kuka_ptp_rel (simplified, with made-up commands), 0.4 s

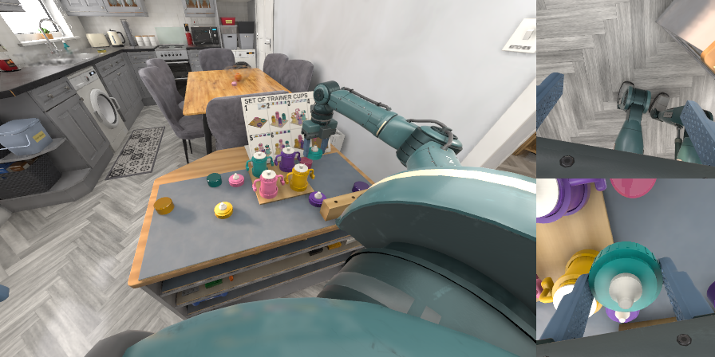R joints 56 73 -45 77 78 -99 17, 441 -547 143, 1 1 -100, -32 -95 -1, 61. L joints 109 61 -103 111 -80 91 -125, 419 279 199, -1 1 -100, 11 -99 -1, 110. Torso joints 297. Base. Head -38 41. Camera 95 -52 513, 59 -47 -66, -62 -78 0

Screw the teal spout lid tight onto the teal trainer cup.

R: PTP_REL {A1 7.48, A2 -7.88, A3 -2.51, A4 -2.90, A5 -3.66, A6 -4.25, A7 -39.84}
R: GRIP(48.1)
